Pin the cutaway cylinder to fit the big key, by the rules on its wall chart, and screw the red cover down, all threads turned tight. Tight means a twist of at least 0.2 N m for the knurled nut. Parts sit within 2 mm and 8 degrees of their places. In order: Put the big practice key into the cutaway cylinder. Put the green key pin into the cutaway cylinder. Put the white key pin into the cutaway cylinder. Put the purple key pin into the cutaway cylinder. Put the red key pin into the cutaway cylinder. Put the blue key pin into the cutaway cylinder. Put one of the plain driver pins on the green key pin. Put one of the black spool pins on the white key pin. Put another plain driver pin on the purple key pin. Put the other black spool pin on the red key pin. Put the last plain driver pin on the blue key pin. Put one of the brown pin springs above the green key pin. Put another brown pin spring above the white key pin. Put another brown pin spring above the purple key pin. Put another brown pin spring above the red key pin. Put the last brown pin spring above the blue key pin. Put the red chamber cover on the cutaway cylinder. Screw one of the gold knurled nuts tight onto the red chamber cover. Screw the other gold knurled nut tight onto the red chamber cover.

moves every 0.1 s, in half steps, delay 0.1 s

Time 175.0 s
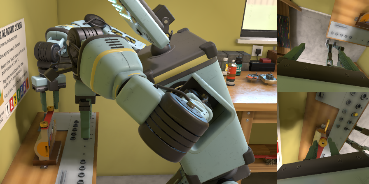C520 R428616510500600499563501578033e456549582 L477589427500600500489500599110e524559372

R500502500502384501500
R500502500500384500500
R500502500500384500500e493518502
R500500500502384501500
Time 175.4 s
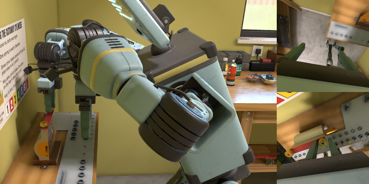C520 R428616510501600499481501598033e454554583 L477589427500600500489500599110e524559372

R501498498502384501500
R500500500500384500500
R500500500500384500500
R500500500500384500500e496512499
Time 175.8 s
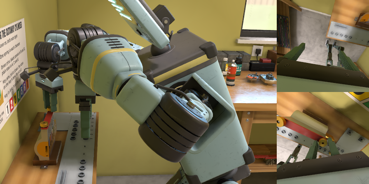C520 R428616510501600499413501549033e453559583 L477589427500600500489500599110e524559372

R500500500500384500500
R500500500500384500500
R500502500500384500500
R500500500500384500500
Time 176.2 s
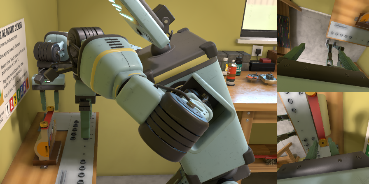C520 R428616510501600500407501464033e451562583 L477589427500600500489500599110e524559372

R500500500502384501500e497512500
R500500500502384501500
R500500500500384500500
R500502500501384498500e497508500
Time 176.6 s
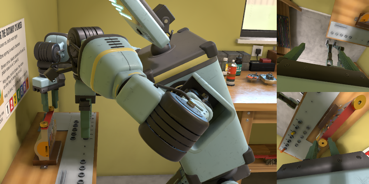C520 R428616510501600500467500405033e451566583 L477589427500600500489500599110e524559372

R500500500500384500500
R500498500500386500500
R500500500500384500500
R500502500500392500500
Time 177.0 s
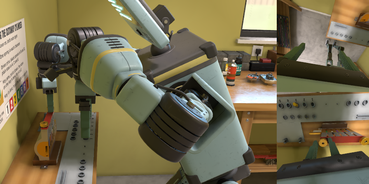C520 R428616510501600500551500414033e450568583 L477589427500600500489500599110e524559372

R500502500502432501500
hold
R501500498500496500500
R500500500
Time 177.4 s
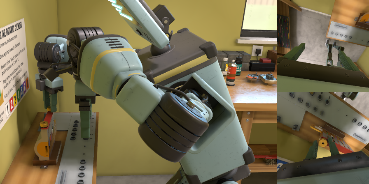C520 R428616510500600500575500434033e450569583 L477589427500600500489500599110e524559372

hold
R500500500500502500467
hold
R500500500500500500500
hold
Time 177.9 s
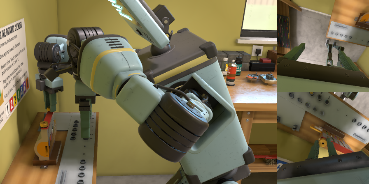C520 R428616510500600500574500433024e450569583 L477589427500600500489500599110e524559372

R500500500500508500500
R500500500500548500500e503488503
R500500500500592500500
R500500500500612500500
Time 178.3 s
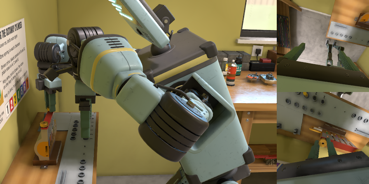C520 R428616510500600500547500412024e450567583 L477589427500600500489500599110e524559372

R500500500499616502500
R499500502499618502500e502486501
R499500502500616500500
R499500502499616502500
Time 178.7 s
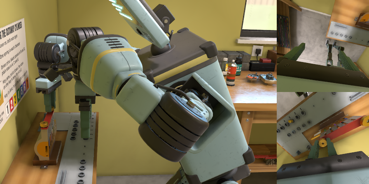C520 R428616510501600501463501407024e451565583 L477589427500600500489500599110e524559372

R499500502499616502500
R499500502499616502500e504482498
R499500502499616502500
R499500502499616502500
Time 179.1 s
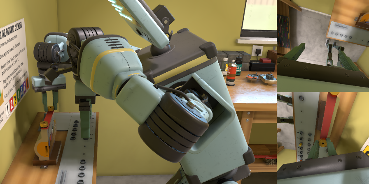C520 R428616509501600501405501469024e452562583 L477589427500600500489500599110e524560372

R499500502499618502500
R499500502499616502500e507476501
R499500502499616502500
R499500502500616503500
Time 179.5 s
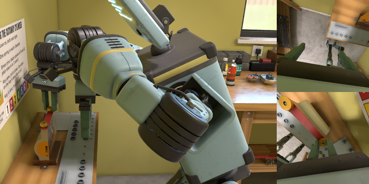C520 R428616509501600500415501553024e453558583 L477589427500600500489500599110e524559372

R499500502502616501500
R499500502500616500500
R499500502500618500500
R499500502500616500500e509474495
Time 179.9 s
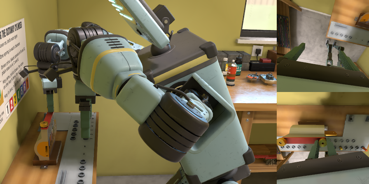C520 R428616509501600500486500599024e454555582 L477589427500600500489500599110e524559372

R499500502500616500500
R499500502500616500500
R499500502500616500500
R499500502500616500500
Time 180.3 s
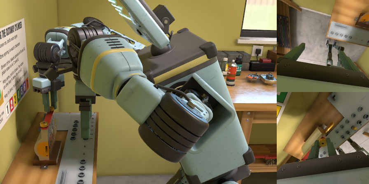C520 R428616509501600500566500575024e456550581 L477589427500600500489500599110e524559372

R499500502500610500500
R499500502500568500500
hold
R499500502500504500500
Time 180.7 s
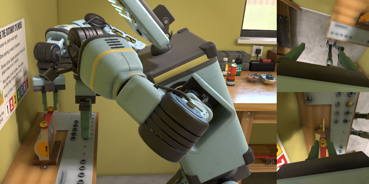C520 R428616509501600500595499531024e457547580 L477589427500600500489500599110e524559372

hold
hold
R499500502500500500510
R499500502500500500509e503494500
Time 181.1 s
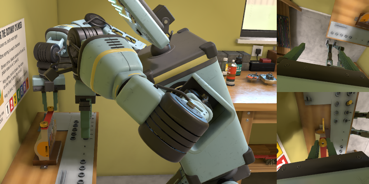C520 R428616510501600500595499531031e457547580 L477589427500600500489500599110e524559372

hold
hold
R501500498500490500500
R501500498502450501500
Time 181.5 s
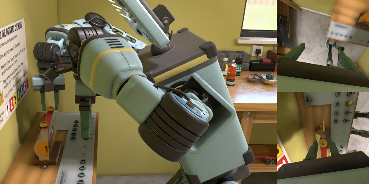C520 R428616510501600500594499533033e457546580 L477589427500600500489500599110e524559372

R500500500502408501500
R500500500500388500500
R500500500500386500500
R500500500500384500500e492520506
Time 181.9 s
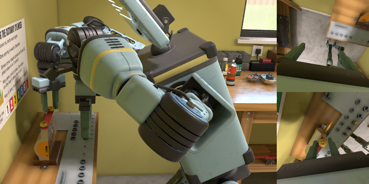C520 R428616510500600500545500589033e455551582 L477589427500600500489500599110e524559372

R500500500501384498500
R500502500501384498500
R500502500500384500500
R500500500500384500500e495516503
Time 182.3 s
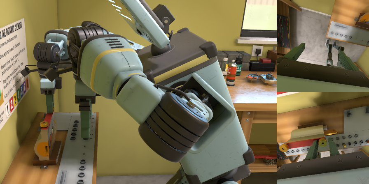C520 R428616510501600500461500592033e453556582 L477589427500600500489500599110e524559372

R500500500500382500500
R500500500500384500500
R500500500500384500500
R500500500500384500500e496514502
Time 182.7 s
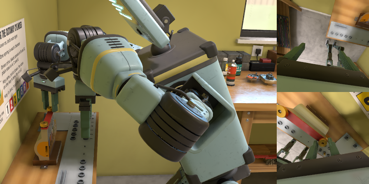C520 R428616510500600500404500528033e452560583 L477589427500600500489500599110e524559372

R500500500500384500500
R500500500500384500500
R500502500502384501500
R500500500502384501500e497510497
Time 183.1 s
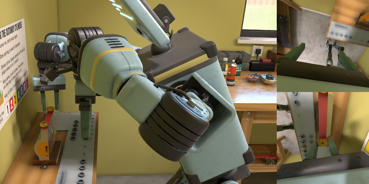C520 R428616510500600500416500445033e451564583 L477589427500600500489500599110e524559372

R500500500501384498500
R501500498501384498500
R501502498500384500500e497512500
R500500500500384500500
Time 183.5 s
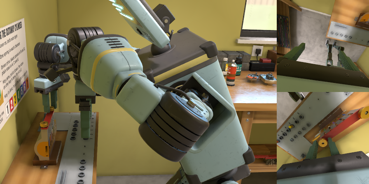C520 R428616509500600500488500401033e451566583 L477589427500600500489500599110e524559372

R499498502500384500500
R500500500500384500500
R500502500502392501500e498504496
R500500500502432501500
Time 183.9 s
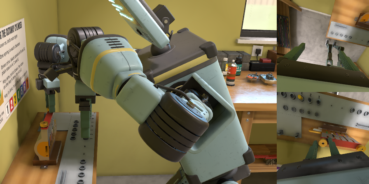C520 R428616510500600500567500426033e450569583 L477589427500600500489500599110e524559372

hold
hold
hold
R500500500501500498467
hold
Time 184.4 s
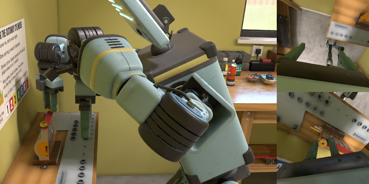C520 R428616510500600500574500433033e450568583 L477589427500600500489500599110e524559372

R500500500500500500500
hold
hold
hold
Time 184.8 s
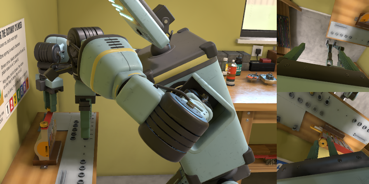C520 R428616510500600500575500433024e450569583 L477589427500600500489500599110e524559372

hold
hold
R500500500500526500500
R500500500500572500500
R500500500500604500500
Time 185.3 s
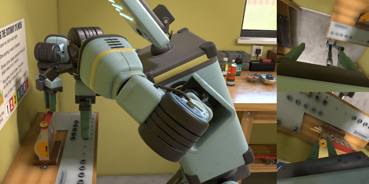C520 R428616510500600500556500417024e450568583 L477589427500600500489500599110e524559372

R500500500500614500500
R500500500499616502500e503484503
R499500502499618502500
R499500502497618500500
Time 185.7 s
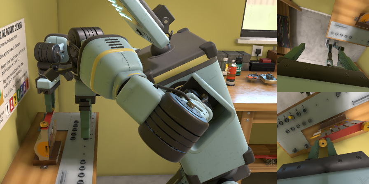C520 R428616510500600500473500404024e451566583 L477589427500600500489500599110e524559372

R499500502497616500500
R499500502497616500500e503486500
R499500502499616502500
R499500502499616502500
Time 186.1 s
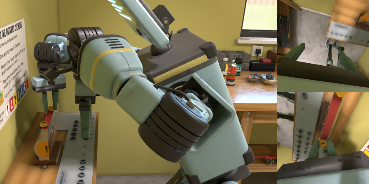C520 R428616509501600500409501459024e451563583 L477589427500600500489500599110e524559372

R499500502499616502500e506480502
R499500502499618502500
R499500502499616502500
R499500502499616502500
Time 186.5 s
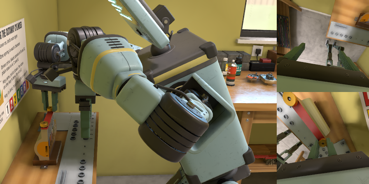C520 R428616509500600500410501543024e452559583 L477589427500600500489500599110e524559372

R499500502499616502500e505480497
R499500502499616502500
R499500502500616500500
R499500502500616500500e508478496
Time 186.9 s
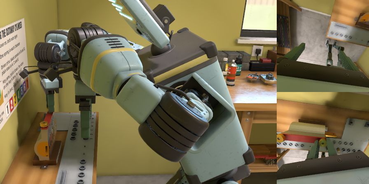C520 R428616509500600500475500597024e453556582 L477589427500600500489500599110e524559372

R499500502497616500500
R499500502497618500500
R499500502497616500500e509474492
R499500502497616500500
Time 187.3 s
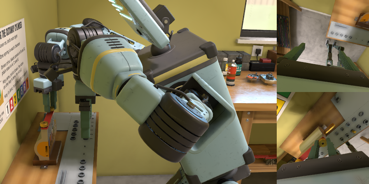C520 R428616510500600500559500581024e455550581 L477589427500600500489500599110e524559372

R499500502499616502500
R499500502500592500500
R499500502500544500500
hold
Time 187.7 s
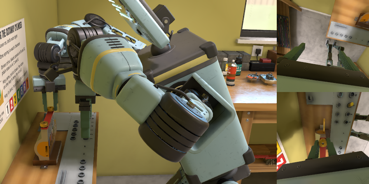C520 R428616510500600500595500531024e457547580 L477589427500600500489500599110e524559372

hold
R499500502500500500510
R499500502499500502509
hold
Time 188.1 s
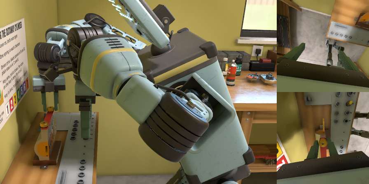C520 R428617510500600500595500531033e457547580 L477589427500600500489500599110e524559372

hold
R501500498500492500500
R500500497501450498500
R500500500501408498500
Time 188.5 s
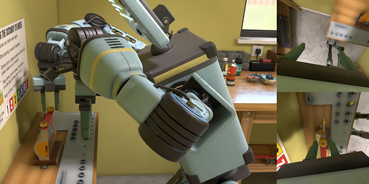C520 R428616510500600500589500545033e457548580 L477589427500600500489500599110e524559372

R500502500500388500500
R500500500502384501500e492520506
R500500500502384501500
R501500498502384501500
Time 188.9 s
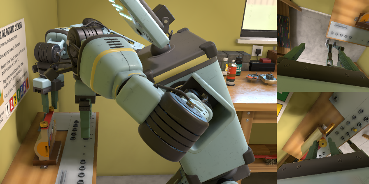C520 R428616510500600500525500597033e454553582 L477589427500600500489500599110e524559372

R500502500500384500500e493518505
R500500500500384500500
R500500500500384500500
R500502500502384501500
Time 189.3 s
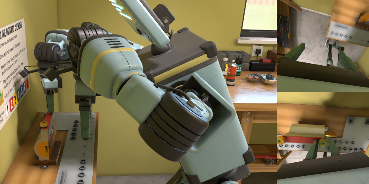C520 R428616510500600499442501581033e453557583 L477589427500600500489500599110e524559372

R500500500502384501500
R500500500503382500500e495514496
R500500500500382500500
R501500498500386500500
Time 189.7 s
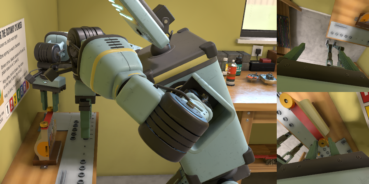C520 R428617510500600499400500507033e452561583 L477589427500600500489500599110e524560372

R500500500500384500500
R500502500503382500500e497510497
R500500500502384501500
R500498500500384500500
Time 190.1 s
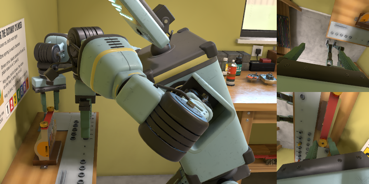C520 R428616509500600500430500428033e451564583 L477589427500600500489500599110e525559372

R502502501501384498500
R500500500502384501500
R500500500502384501500e498506499
R500502500501384498500
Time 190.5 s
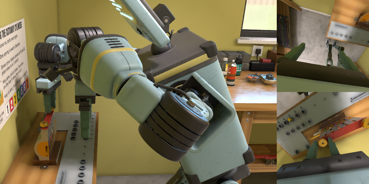C520 R428616510500600500510500401033e450567583 L477589427500600500489500599110e524559372

R500500500500384500500
R500500500500392500500
R500500500502432501500
R500500500500476500500
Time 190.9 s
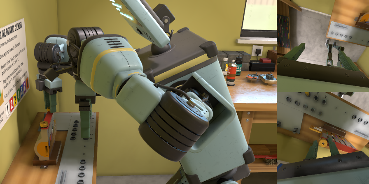C520 R428616510500600500573500432033e450569583 L477589427500600500489500599110e525559372

R500500500500496500500
hold
R500500500500500500467
hold
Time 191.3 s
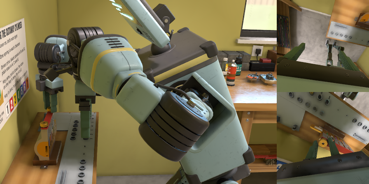C520 R428616510500600500575500434025e450570583 L477589427500600500489500599110e525559372

hold
hold
R500500500500508500500
R500500500500548500500e501488498
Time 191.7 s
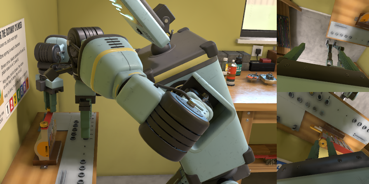C520 R428616510500600500573500432024e450570583 L477589427500600500489500599110e525559372

R500500500500588500500
R500500500500608500500
R500500500500612500500
R500500500500612500500
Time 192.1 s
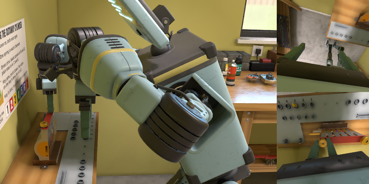C520 R428617510500600500509500400024e450567583 L477589427500600500489500599110e524559372

R500500500500612500500e503484500
R500500500500610500500
R500500500498612499500
R500500500498612499500
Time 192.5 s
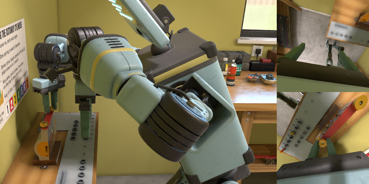C520 R428617509501600500432501427024e451565583 L477589427500600500489500599110e524559372

R500500500500612500500
R500498500500612500500e506480502
R500498500500612500500
R500498500500612500500
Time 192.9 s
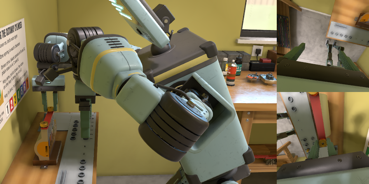C520 R428617509501600500400501503024e452561583 L477589427500600500489500599110e525559372

R500498500500610500500
R500498500500612500500e507478498
R500498500499612502500
R500498500499612502500
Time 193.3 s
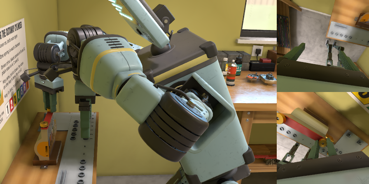C520 R428617509501600500435501576024e453558583 L477589427500600500489500599110e524559372

R500498500500612500500
R500498500498612499500
R501498498497610500500
R501498498499610502500e509474495
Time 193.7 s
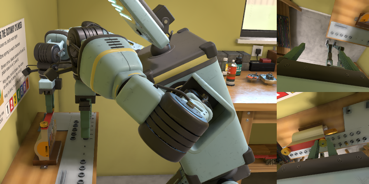C520 R428617509500600500512500599024e454554582 L477589427500600500489500599110e524559372

R501498498498604499500
R501498498498566499500
hold
R501498498499506502500
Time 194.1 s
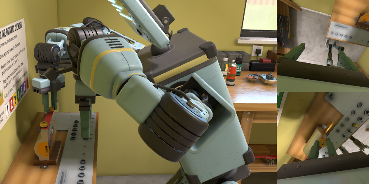C520 R428617510501600500558500582024e455551581 L477589427500600500489500599110e524559372

hold
hold
R501498498500536500500
R501498498500570500500
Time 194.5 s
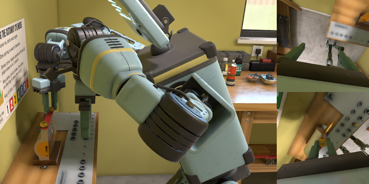C520 R428617510500600500566500575024e455550581 L477589427500600500489500599110e524559372

R498498499498584499500
R498498499497582500500e509478495
R497498500499552502500
R500498500500520500500
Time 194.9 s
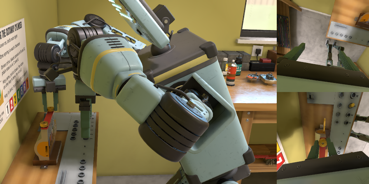C520 R428617509500600499594500533025e457547580 L477589427500600500489500599110e524559372

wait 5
R499496502
hold
hold
R499496502500500500516
hold
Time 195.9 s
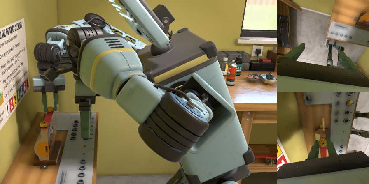C520 R428617509501600499595500531024e457547580 L477589427500600500489500599110e524559372

hold
hold
R502486501
R503460505
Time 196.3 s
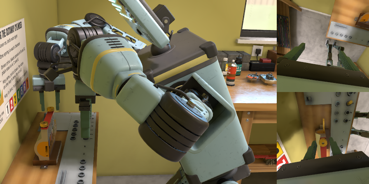C520 R428616510500600500595500531040e457546580 L477589427500600500489500599110e524559372

R512444523
R528448551
R538460576
R543474590500500500500
